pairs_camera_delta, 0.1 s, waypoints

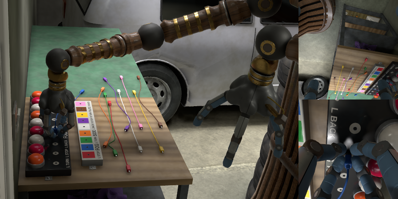R -339 117 1669, -12 88 46, -91 -28 30, 17, tips 0 -18 179, 17 1 179, 1 18 179, -19 0 179. L 231 96 1199, -18 80 57, -36 49 -79, 195, tips 0 110 179, 110 0 179, 0 -110 179, -110 0 179. Base. Camera 885, 10 -90 -42

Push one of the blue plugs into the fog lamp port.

R: position x=+1 y=+5 z=+0 rotation rx=+0.6 ry=+0.1 rz=-0.1 grip=+10 thumb thumb_x=+0 thumb_y=-14 thumb_z=+0 index index_x=+14 index_y=-1 index_z=+0 middle middle_x=-14 middle_y=+0 middle_z=-8 ring ring_x=+0 ring_y=+14 ring_z=-9 | L: position x=+0 y=+0 z=+0 rotation rx=-0.3 ry=-0.1 rz=+0.2 | base forward=+0 left=+0 turn_left=+0.0
